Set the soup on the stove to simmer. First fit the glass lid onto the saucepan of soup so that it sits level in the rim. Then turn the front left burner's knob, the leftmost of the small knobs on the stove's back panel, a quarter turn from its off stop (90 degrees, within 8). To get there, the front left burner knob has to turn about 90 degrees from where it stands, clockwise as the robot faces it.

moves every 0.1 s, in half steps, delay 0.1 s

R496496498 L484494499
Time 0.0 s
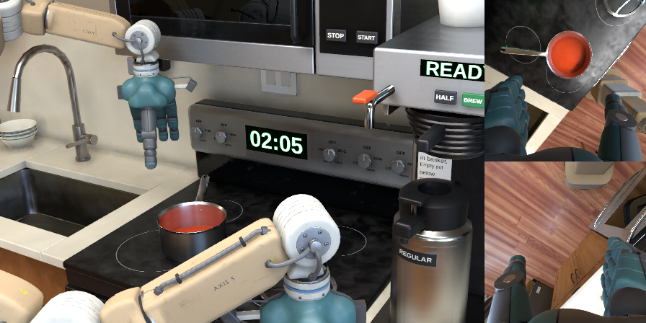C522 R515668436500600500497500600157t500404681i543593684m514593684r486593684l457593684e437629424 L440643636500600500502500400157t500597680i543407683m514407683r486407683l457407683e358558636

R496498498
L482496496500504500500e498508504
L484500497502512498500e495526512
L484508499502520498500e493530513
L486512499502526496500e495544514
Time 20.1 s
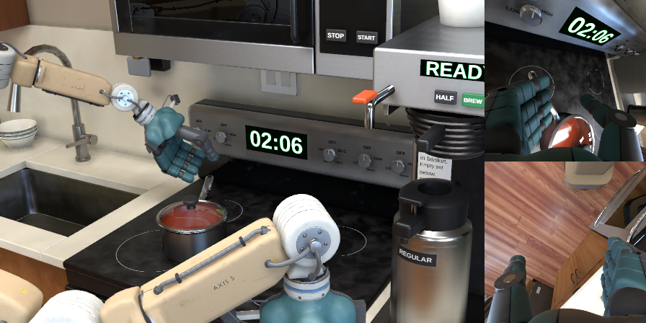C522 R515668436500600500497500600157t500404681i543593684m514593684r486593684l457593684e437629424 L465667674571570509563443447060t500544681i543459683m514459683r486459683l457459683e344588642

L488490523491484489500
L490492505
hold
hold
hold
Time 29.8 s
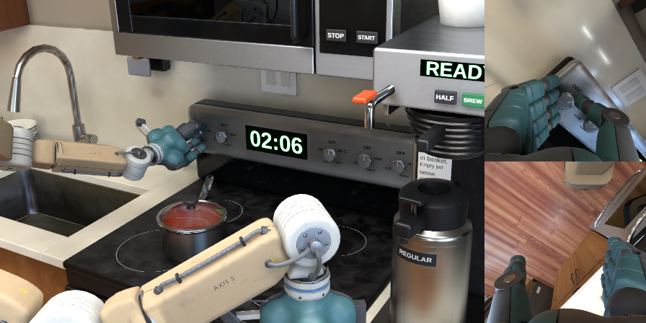C522 R515669436500600500497500600157t500404681i543593684m514593684r486593684l457593684e437629424 L457667724555500583559429461027t500530680i543478683m514478683r486478683l457478683e353638628

L496494496541502562500
L496494496541502560500
L496494496538502553500
L496494496534502549500
L496494496528500543500
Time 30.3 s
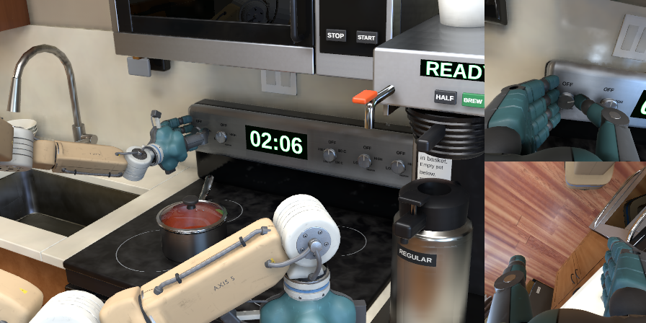C522 R515669436500600500497500600157t500404681i543593684m514593684r486593684l457593684e437629424 L457667724555500583582484446027t500530680i543478683m514478683r486478683l457478683e353638628

L496494496523500534500
L496494496512502519500
hold
L496496496500500500500
hold
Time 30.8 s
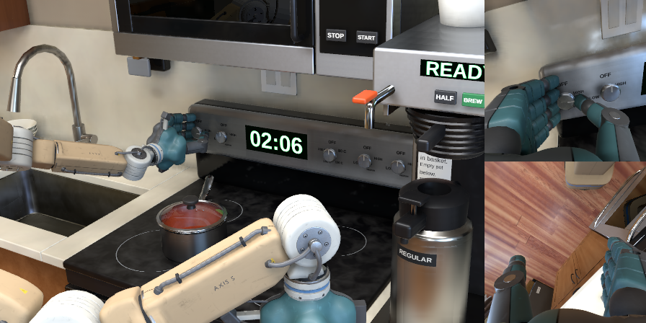C522 R515669436500600500497500600157t500404681i543593684m514593684r486593684l457593684e437629424 L457667724555500583582520446027t500530680i543478683m514478683r486478683l457478683e353638628

Lt500480493i500510497m500509497r500509497l500509497
Lt500493498i500503499m500503499r500503499l500503499
Lt500501500i500499500m500499500r500499500l500499500
Lt500501500i500499500m500499500r500499500l500499500
Lt500501500i500498500m500498500r500498500l500498500
Lt500502500i500498500m500498500r500498500l500498500
Lt500506500i500493500m500493500r500493500l500493500
L496494498t500513500i500487500m500486500r500486500l500487500
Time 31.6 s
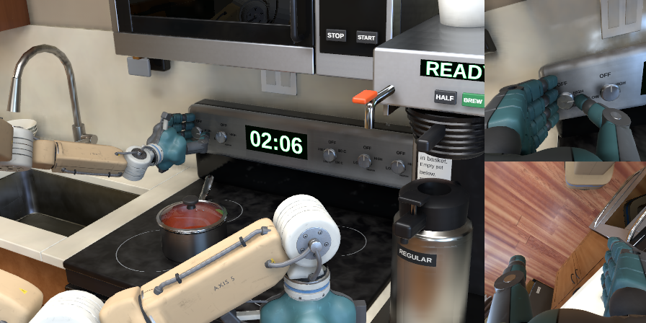C522 R515669436500600500497500600157t500404681i543593684m514593684r486593684l457593684e437629424 L457667724555500583582519446033t500533680i543474684m514474684r486474684l457474684e353638628

Lt500511501i500488500m500484500r500486500l500488500
Lt500506501i500491500m500491500r500491500l500492500
Lt500502500i500495500
Li500499500m500499500r500499500
L497494494
L487492483
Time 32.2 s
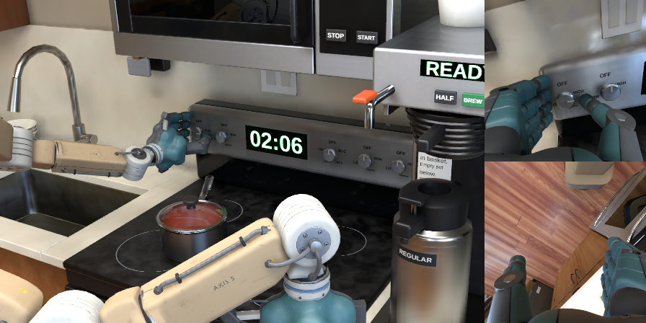C522 R515668436500600500497500600157t500404681i543593684m514593684r486593684l457593684e437629424 L457667724555500583582519446056t500543681i543461684m514461684r486461684l457461684e353638628

L478490470
L469484459
L468478455
L468472455
L471468459
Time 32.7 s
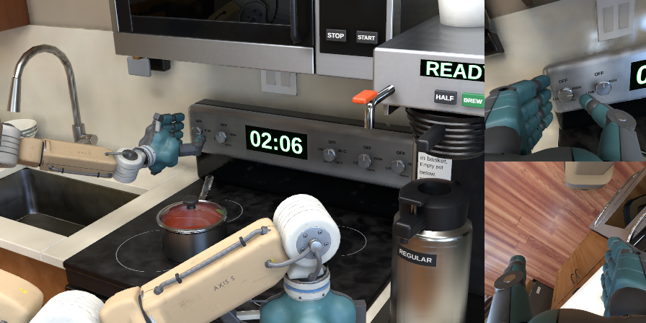C522 R515668436500600500497500600157t500404681i543593684m514593684r486593684l457593684e437629424 L452665716555501583582519446056t500543680i543461684m514461684r486461684l457461684e343635629

L477470466
L482474474
L489484487502500500500
hold
hold
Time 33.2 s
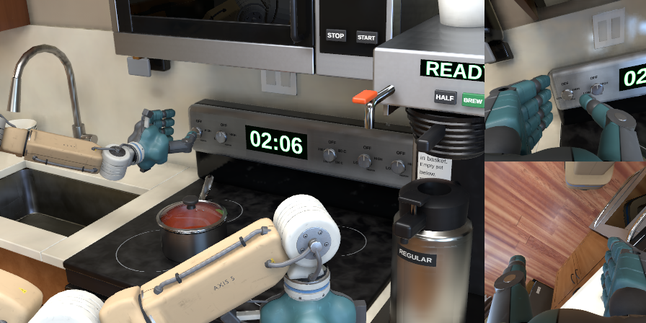C522 R515669436500600500497500600157t500404681i543593684m514593684r486593684l457593684e437629424 L447660708555501583582520446056t500543680i543461684m514461684r486461684l457461684e335628632

hold
hold
hold
hold
hold
